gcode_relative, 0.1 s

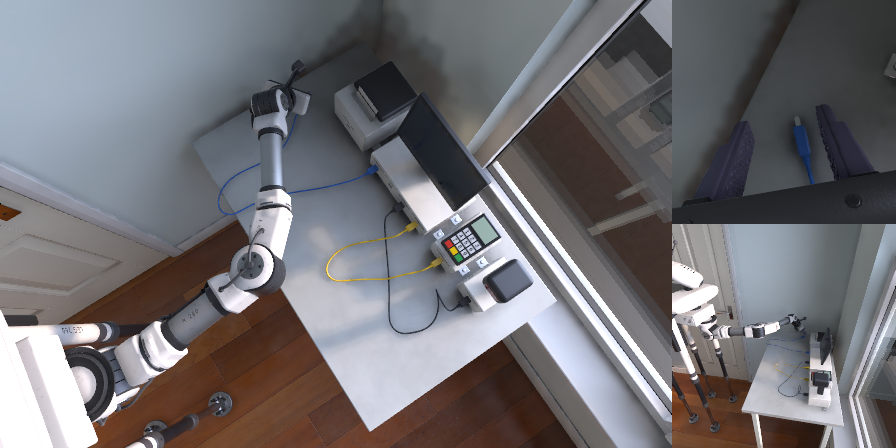R 864 459 58, 43 42 -80, 67 -74 -2, 50. Base. Camera 685 -113 1182, 9 19 -98, 89 -46 0

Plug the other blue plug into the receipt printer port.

G91 G1 X0.5 Y-4.0 Z-4.2 A1.7 B1.6 C0.0 S18.8
